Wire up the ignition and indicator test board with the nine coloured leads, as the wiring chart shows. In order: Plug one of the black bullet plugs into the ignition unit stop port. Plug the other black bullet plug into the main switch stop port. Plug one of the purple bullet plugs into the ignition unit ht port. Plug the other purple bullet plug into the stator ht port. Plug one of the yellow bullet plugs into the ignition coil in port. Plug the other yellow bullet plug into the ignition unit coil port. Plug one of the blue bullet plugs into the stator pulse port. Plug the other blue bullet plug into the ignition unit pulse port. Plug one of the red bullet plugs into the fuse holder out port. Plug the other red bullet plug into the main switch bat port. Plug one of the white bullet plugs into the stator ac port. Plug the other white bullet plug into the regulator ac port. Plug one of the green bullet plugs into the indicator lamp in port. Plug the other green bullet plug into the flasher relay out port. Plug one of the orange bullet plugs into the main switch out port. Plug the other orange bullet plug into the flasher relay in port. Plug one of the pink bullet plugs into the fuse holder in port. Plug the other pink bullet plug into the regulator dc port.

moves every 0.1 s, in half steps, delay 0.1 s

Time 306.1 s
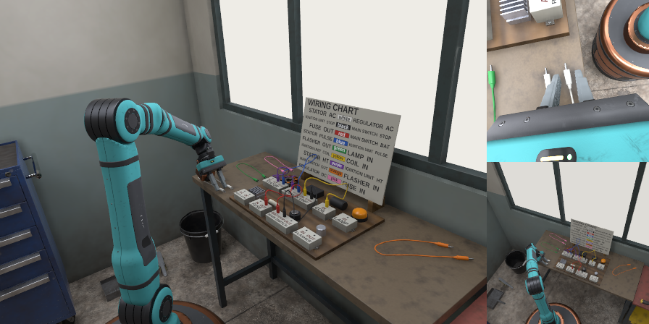C523 R459658569535582454420500440026

R500498497500500500474
hold
hold
hold
hold
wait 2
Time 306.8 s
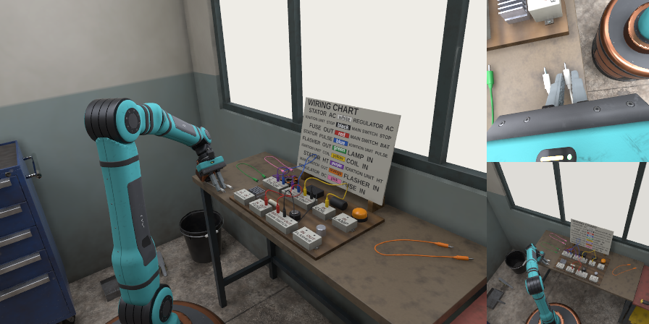C523 R459658569535582453420500440010

hold
R500496500
R500486500
R499474502
R495456504
R492444507
R494452505
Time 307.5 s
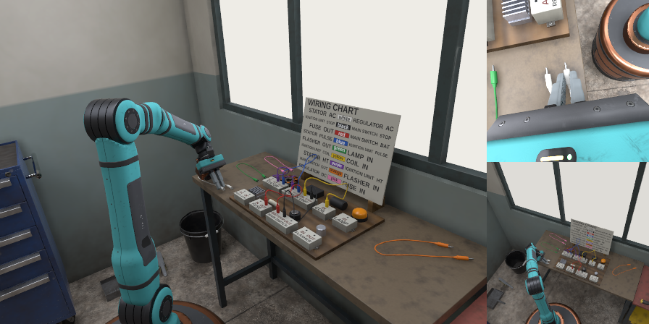C523 R459656569535582454420500440010

hold
hold
hold
hold
hold
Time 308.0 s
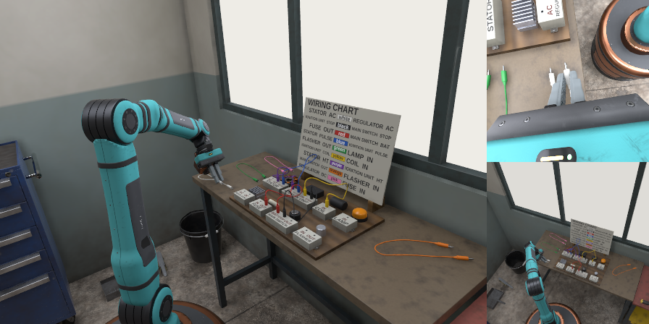C523 R458650570535582454420500440010

R502464497506506505500
R504428495514512508500
R506386492522520514500
R509362491527524517500
R508352491529526517500
R510348492530528517500
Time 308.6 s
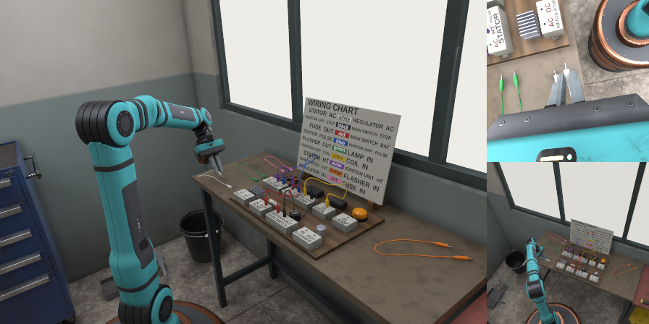C523 R459637570526587459416500446010

R510346492530528516500
R509344491531528514500
R511342492531528513500
R510342492532528512500
R511342494532528511500
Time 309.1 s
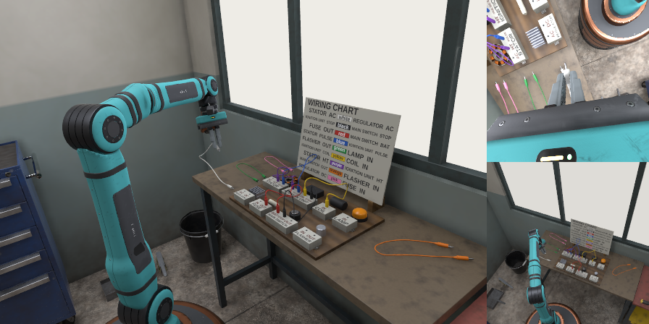C523 R461609569511596474407500462010

R513342494533528510500
R512342495533528509500
R512342495533528507500
R511342497535528507500
R510342502536530505500
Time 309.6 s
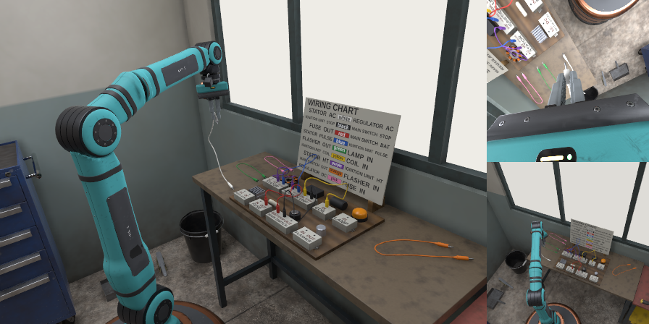C523 R463577568501600496402500481010

R503350517538532502500
R491362535540532501500
R476384562542534500500
R462408588544534498500
R445438612542534498500
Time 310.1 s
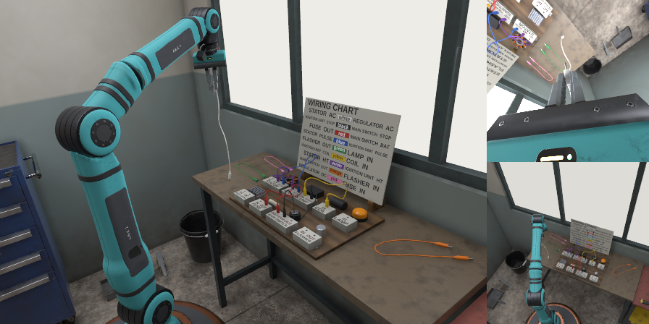C523 R464553572500598518400500499010

R435464629542532496500
R429492636542532494500
R429516636543532492500
R433546621543534491500
R444570602543534489500
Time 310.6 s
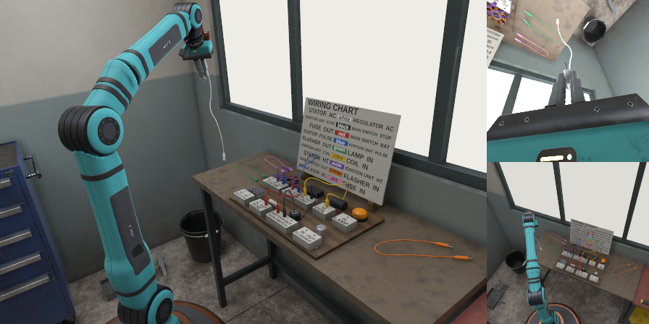C523 R452547597511589543403500523010

R468594568542534487500
R496610535541534485500
R533616499539536484500
R565610469534536484500
R594596445529536482500
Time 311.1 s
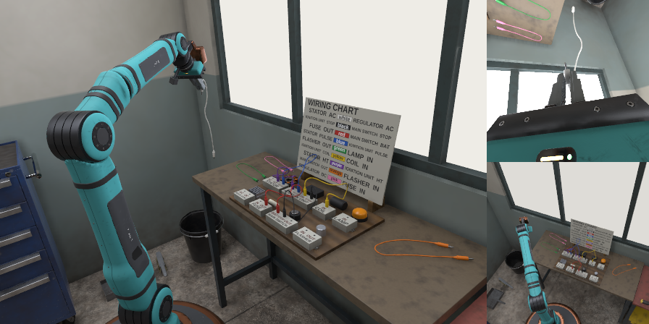C523 R448562607527576559409500542010

R613580431523534483500
R623570425519534484500
R626568423514532489500
R626574426510532490500
R622584426508532491500
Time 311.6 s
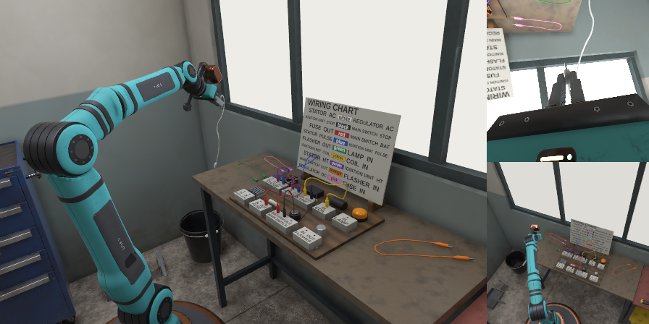C523 R468577596547563562421499561010

R616594429505532493500
R608604435503532494500
R602614439501532496500
R599620442500532497500
R595624442498530499500
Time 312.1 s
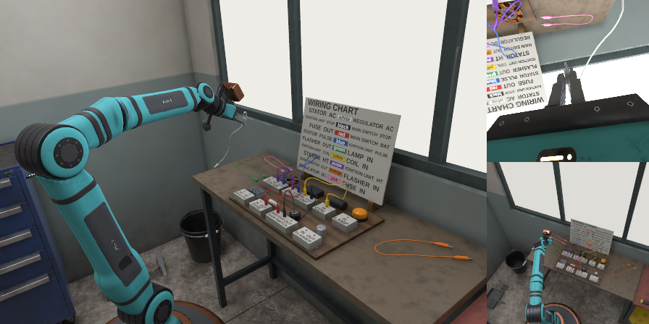C523 R490594584561558554435499576010

R592624443498530499500
R587626445498528499500
R584630448498528499500
R566630459498522499500
R545626470500516500500
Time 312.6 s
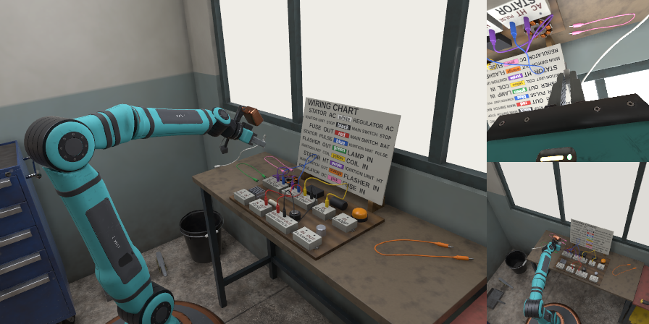C523 R509619573571558540451500587010

R526610482
R510588489
R503558495
hold
hold
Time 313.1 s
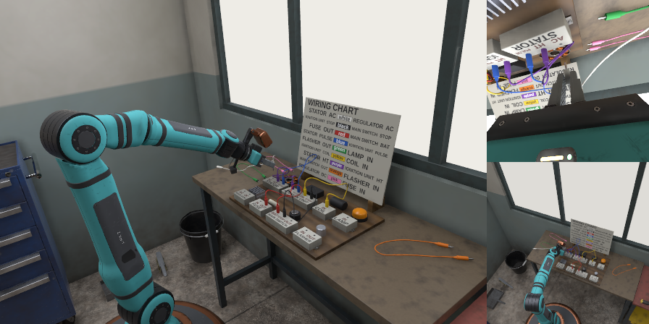C523 R513637570573558536456500590010

hold
hold
R498498499
hold
hold
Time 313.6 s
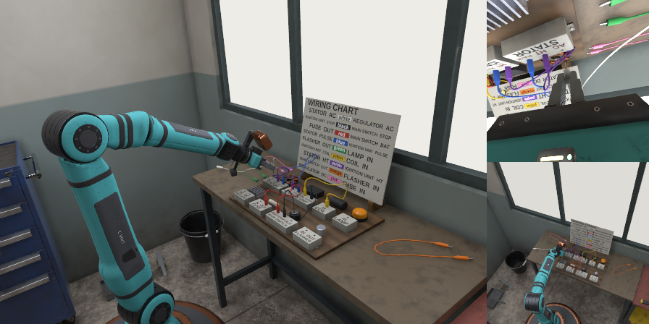C523 R513639570573558536456500590010

hold
hold
hold
hold
hold
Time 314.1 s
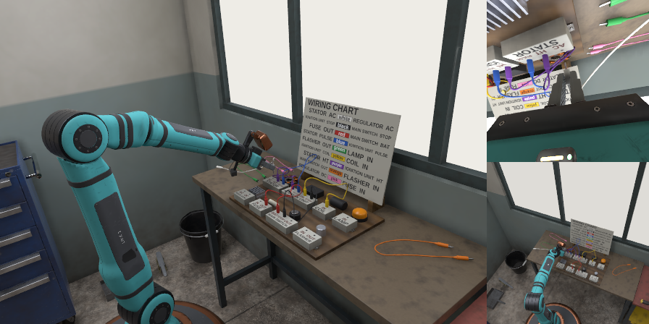C523 R513639570573558536456500590010

hold
hold
hold
hold
hold
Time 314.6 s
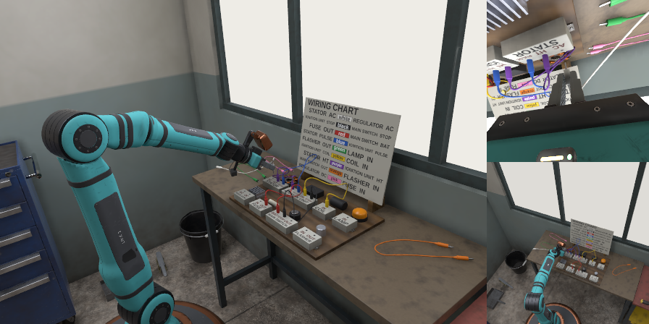C523 R513639570573558536456500590010

hold
hold
hold
hold
hold
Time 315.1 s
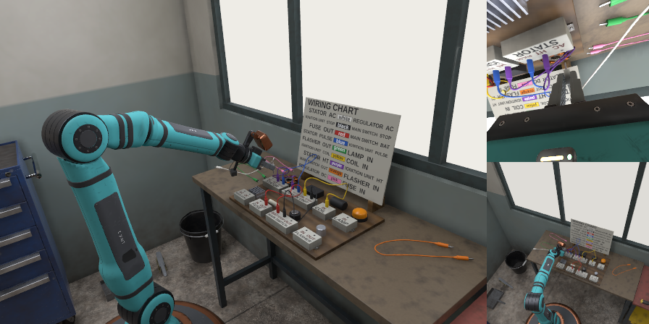C523 R513639570573558536456500590010

hold
hold
hold
hold
hold
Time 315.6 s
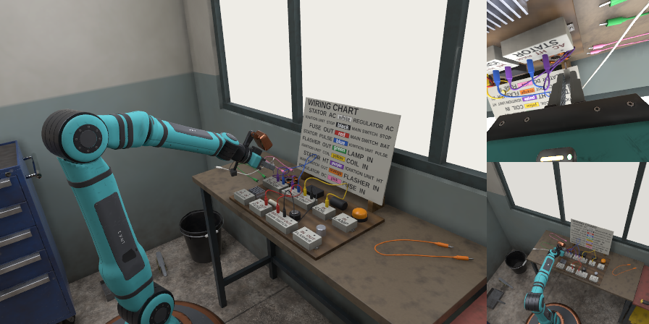C523 R513639570573558536456500590010

hold
hold
hold
hold
hold
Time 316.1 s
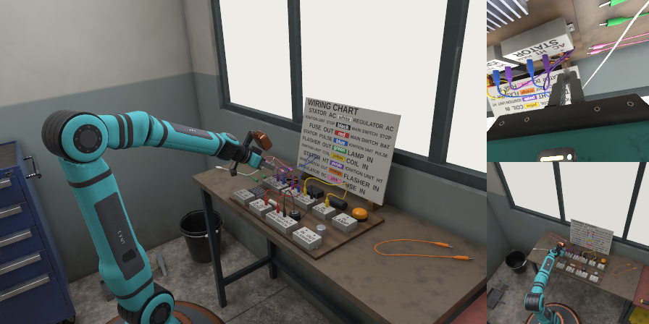C523 R513639570573558536456500590010

hold
hold
hold
hold
hold
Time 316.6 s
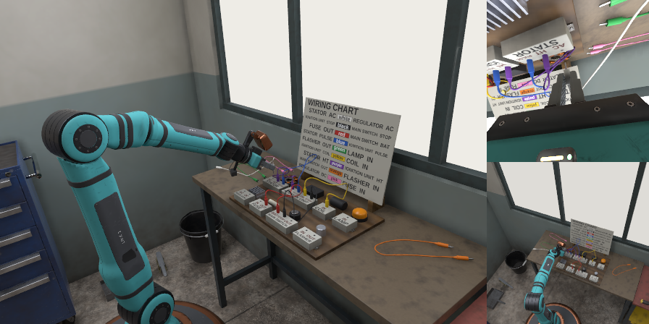C523 R513639570573558536456500590010

R495510496501500498500
R492520494
R492528494502500496500
R493528496
R495526497
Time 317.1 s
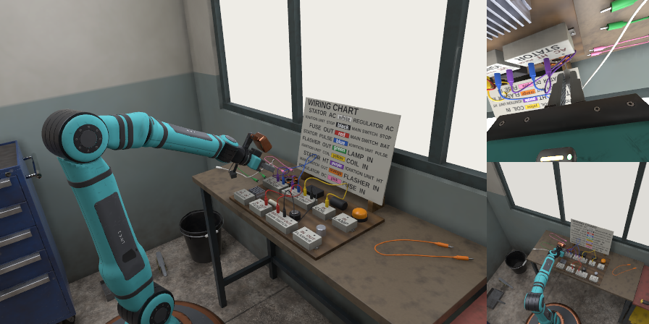C523 R512641570573558536456500590010

R496524498
R498524499
R498524499
R498524499
R498524499
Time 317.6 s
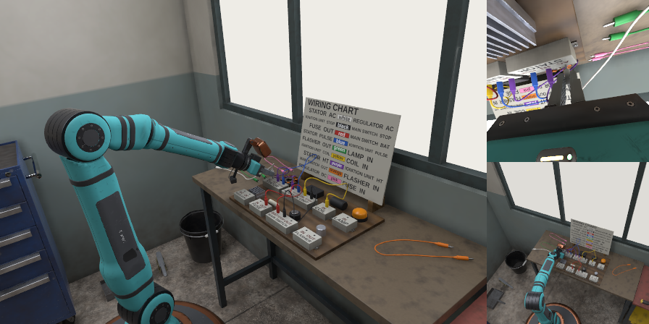C523 R512646570574556536456500590010

R498520499
hold
R500504500
R498496499
hold
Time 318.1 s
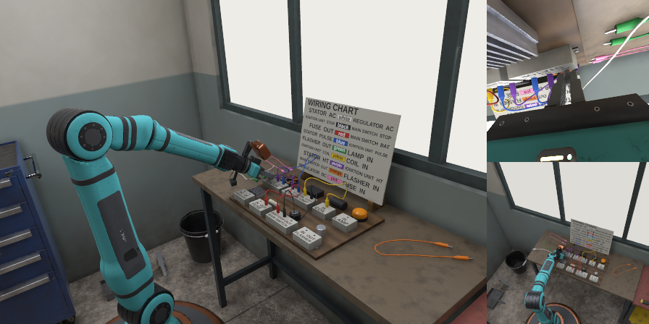C523 R512647570575556536456500590010

hold
hold
hold
hold
hold
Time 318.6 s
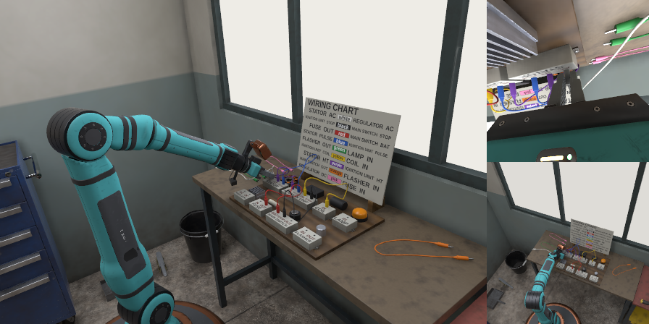C523 R512647570574557536456500590010

hold
hold
R498496499
hold
hold
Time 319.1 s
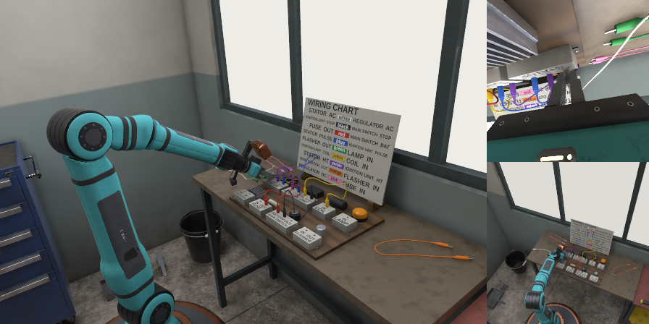C523 R512647570574557536456500590010

hold
hold
hold
hold
hold
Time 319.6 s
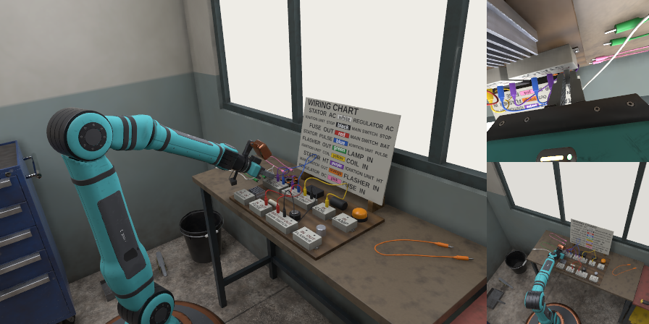C523 R512647570574557536456500590010

hold
hold
hold
hold
hold
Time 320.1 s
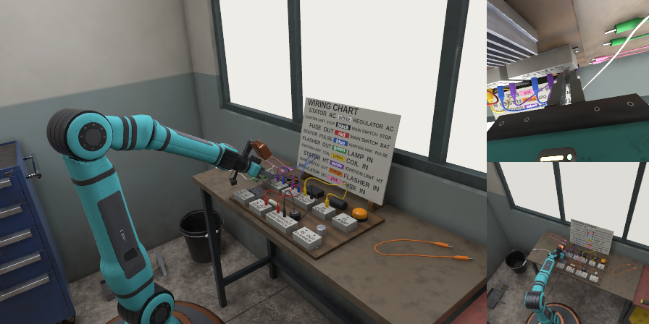C523 R512647570574557536456500590010

hold
hold
R498496499500500500510
hold
hold
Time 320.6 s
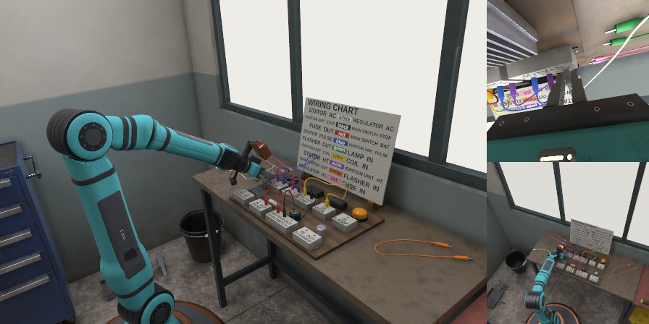C523 R512647570574557536456500590020

R489482495
R473458487
R462426486498502504500
R459400493496508509500
R460406509491516518500
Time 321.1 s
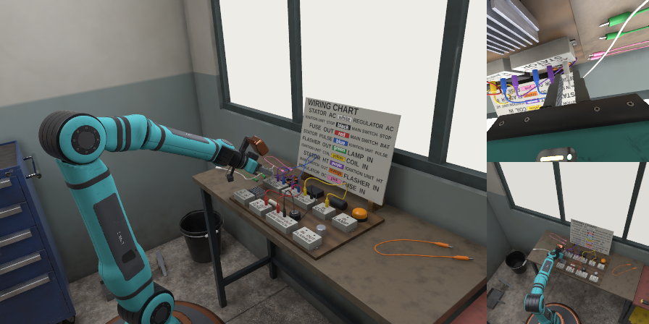C523 R509641568574557536457500590020

R458432524489524528540
R454466534486528535540
R449486540488530540540
R449496541487532542524
R449500542490532543500
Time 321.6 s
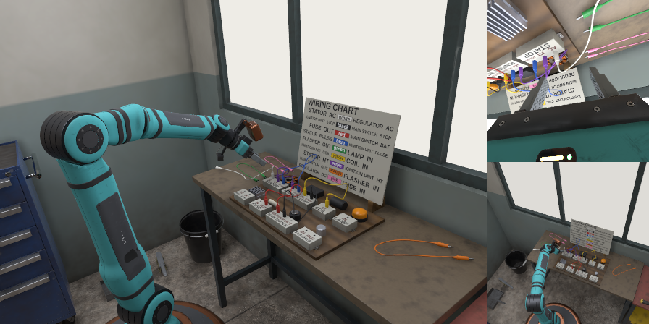C523 R501631573566572520471500596080

R449502540490534543500
R452502540492534543500
R452500540494534544500
R452500542496534544500
R452500541500534544500
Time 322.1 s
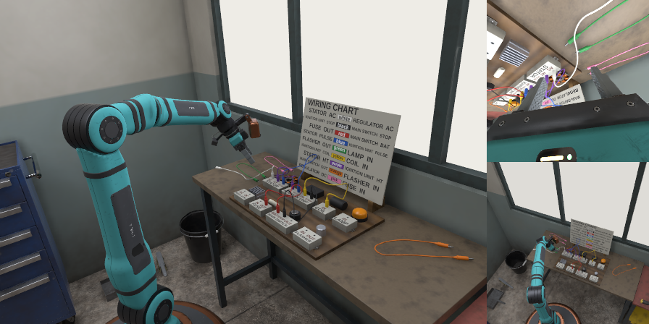C523 R492631581546589504492500600079

R452500541502534544500
R454498539503534544500
R453498539503534546500
R453498540505534546500
R452498540507534543500
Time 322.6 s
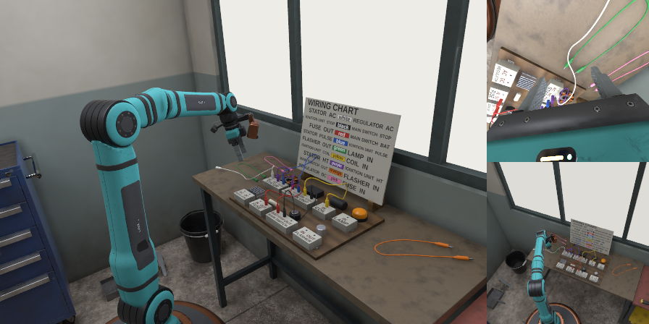C523 R482631590517599498516500599079

R454496540511534543500
R453496538513534542500
R454494539515534542500
R453494539515534542500
R453492540516534541500
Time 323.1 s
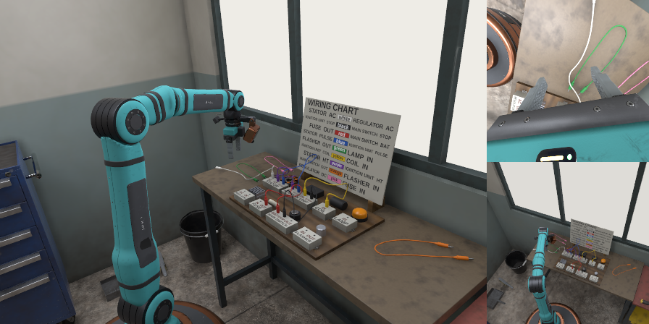C523 R473631597490599505537499593079

R454492540518534540500
R452492539522534538500
R454492537523532536500
R464492530518526529500
R477494519512518519500
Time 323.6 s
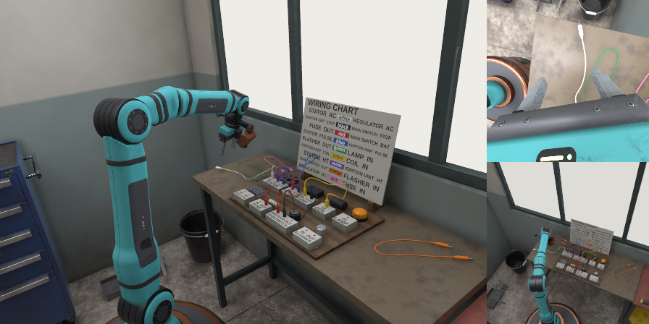C523 R465630604471594519554500584079

hold
hold
hold
hold
R484524522504496505460
R472548546507494510460
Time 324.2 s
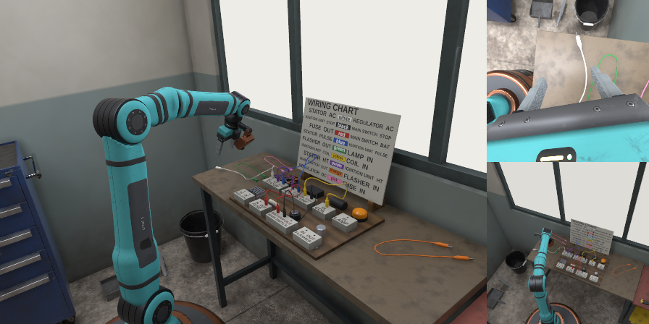C523 R463630606466591525559500581079

R458572568511492515460
R455582579512492516476
R453584579511492516500
R454586578511492517500
R459586568510492515500
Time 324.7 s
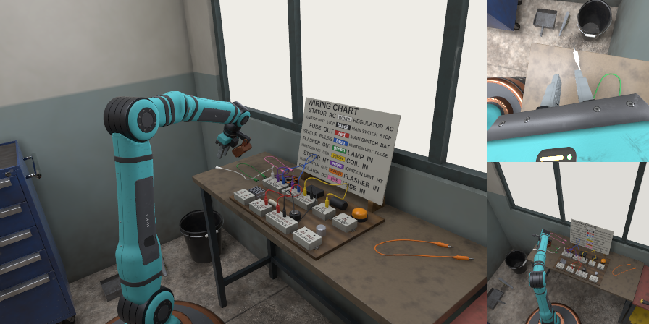C523 R456643619457586528555500584026

R467582555510494512500
R478570536507496507500
R487554517
R494532506
hold
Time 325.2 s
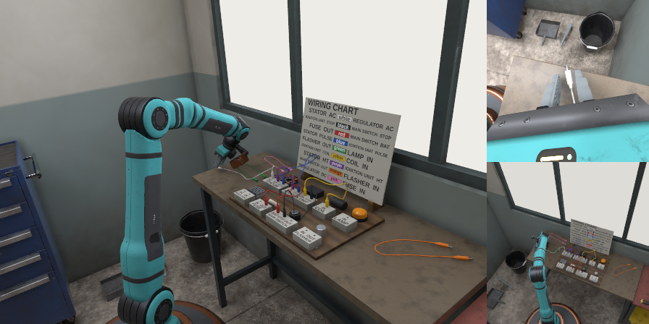C523 R451657627451582530552500585026

hold
R499500498500500500474
hold
hold
hold
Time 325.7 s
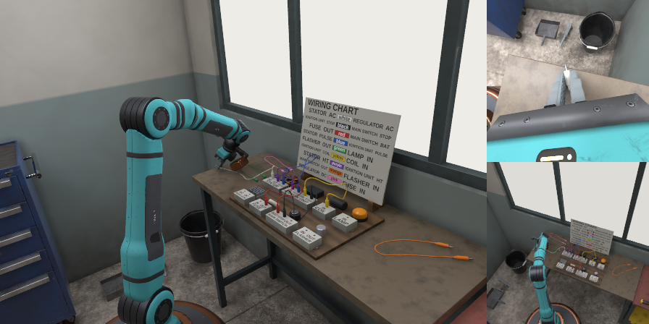C523 R451658627451581530552500585009

R499496498
R499486498
R501474497
R504454495
R509444495
R509452495
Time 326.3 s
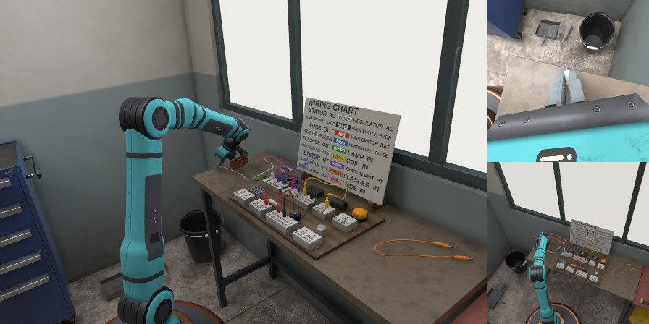C523 R451655627451581530552500585009

R504468495
hold
hold
R499496498
hold
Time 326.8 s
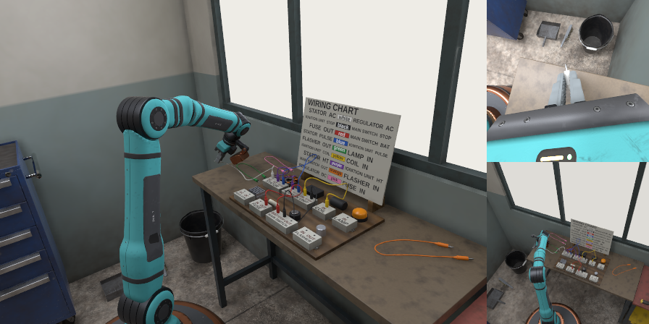C523 R452650627451581530552500585009

R501498495499498498500
R509494476494492490500
R519492454488484477500
R526486435483476468500
R531486425480472461500
R531486422480472458500
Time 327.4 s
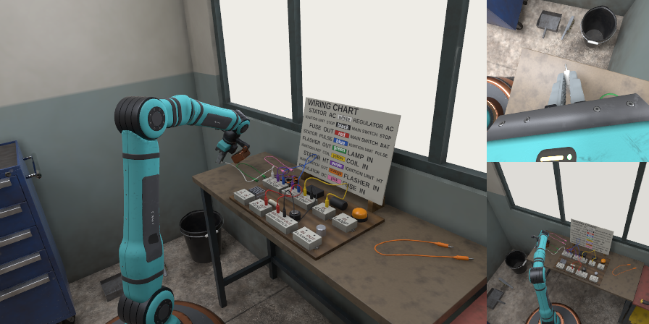C523 R455649621457588522545499589009

R532486420482472458500
R532486418483472457500
R532486418484470455500
R533486418486470454500
R531486419488470454500
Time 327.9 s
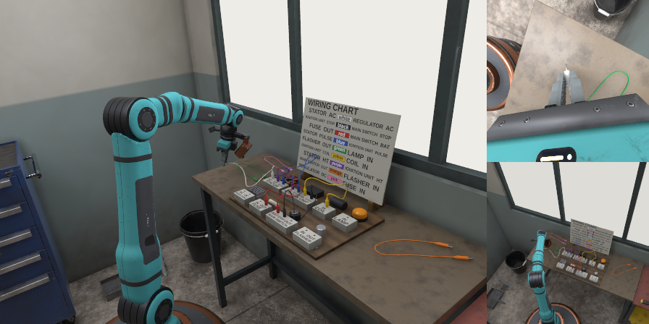C523 R460647607477597508530500595009

R532484419489472453500
R533484419492472455500
R531482419493472454500
R532482418497470454500
R531482418498470452500
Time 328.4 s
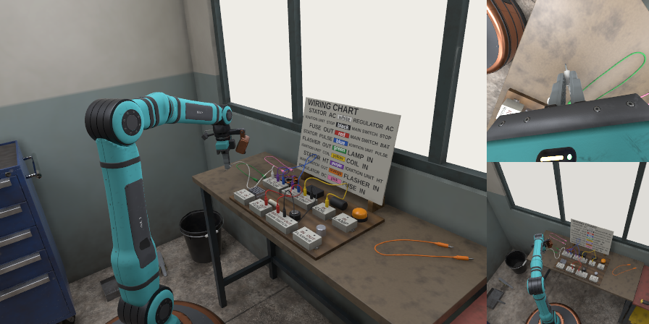C523 R466645593506600500512500599009

R532482417500470452500
R531482419500472452500
R530480420502472454500
R531480419504472454500
R530478418505470454500
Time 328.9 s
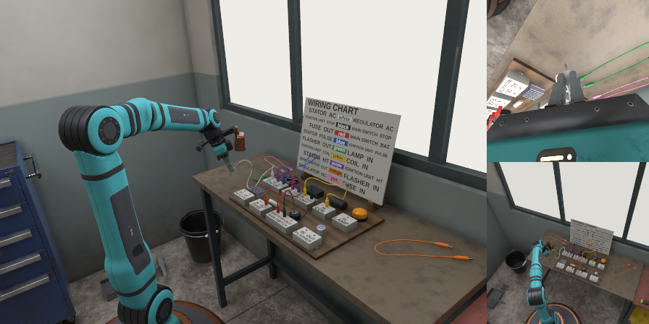C523 R472642578535594503493500600009

R531480419509470455500
R530480420511470455500
R532480419513472456500
R531482419512472456500
R531484417514472456500
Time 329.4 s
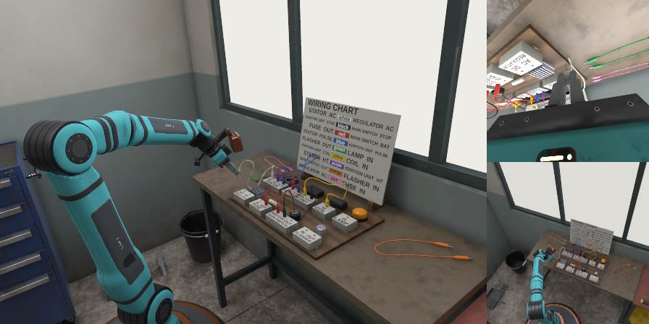C523 R479638561560578518472499596009

R529488421516472457500
R523502434515476465500
R515514450510482474500
R508516471506490485500
R503512484
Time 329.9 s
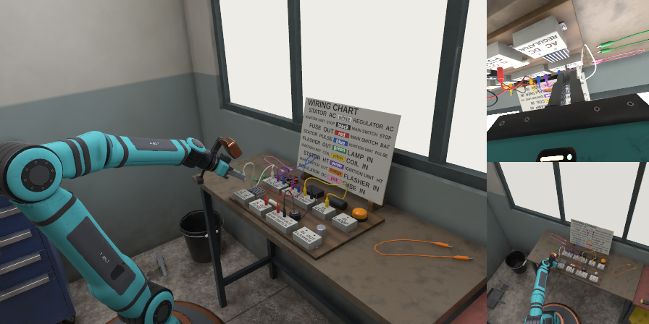C523 R484637550572561534458500591009

R502504492502498496500
hold
hold
hold
R496510496
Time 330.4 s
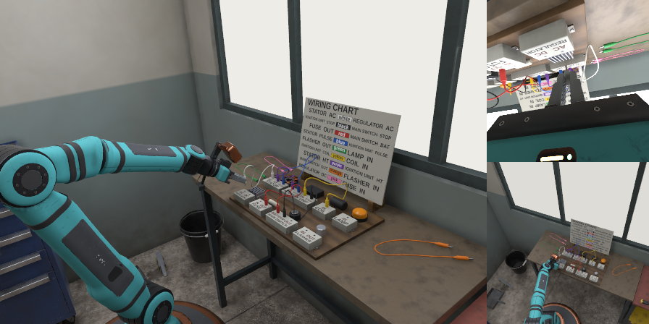C523 R484639548573558536456500590009

R492520494501500498500
R492528494
R494526495
R497526496
R498524499
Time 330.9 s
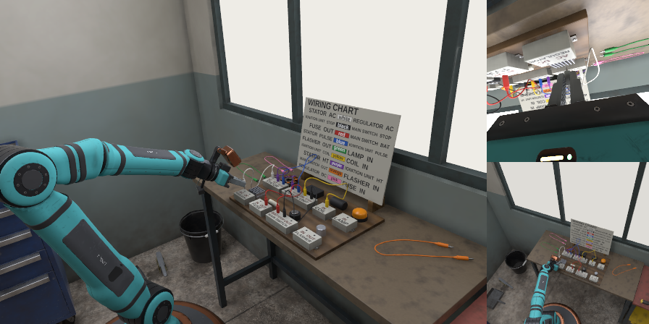C523 R483643547574557536456500590009

R498524499
R498524499
R501524498
R501526498
hold
